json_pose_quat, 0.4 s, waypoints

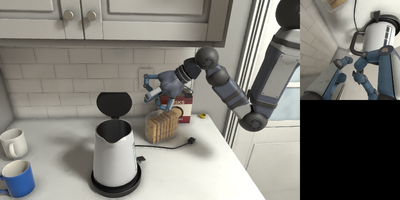R 385 -114 265, 69 -25 -68, 52 82 23, 7, tips 0 0 146, 23 0 108, 0 23 108, -23 0 108. Camera 449 556 599, -10 -89 -45, -100 9 3
{"arm": {"position": [0.385, -0.114, 0.265], "rotation": [0.400, 0.299, 0.867, -0.007], "gripper": 0.007, "thumb": [0.000, 0.000, 0.146], "index": [0.023, 0.000, 0.108], "middle": [0.000, 0.023, 0.108], "ring": [-0.023, 0.000, 0.108]}}

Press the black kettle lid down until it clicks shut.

{"arm": {"position": [0.404, -0.111, 0.293], "rotation": [0.423, 0.452, 0.777, 0.112], "thumb": [0.000, 0.001, 0.146], "ring": [-0.023, 0.000, 0.109]}}
